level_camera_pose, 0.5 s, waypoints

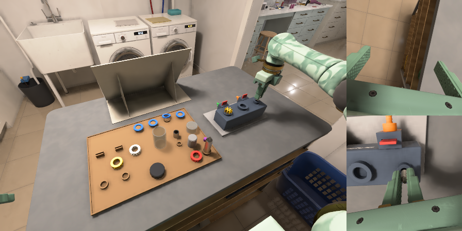R 380 411 552, 0 100 -1, 82 0 58, 11. L -493 445 116, -18 91 38, 91 0 42, 110. Base. Head -25 44. Camera 525, 0 70 72, 100 0 0
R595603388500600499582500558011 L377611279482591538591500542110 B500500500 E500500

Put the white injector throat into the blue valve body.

R595606388500600499582500558007
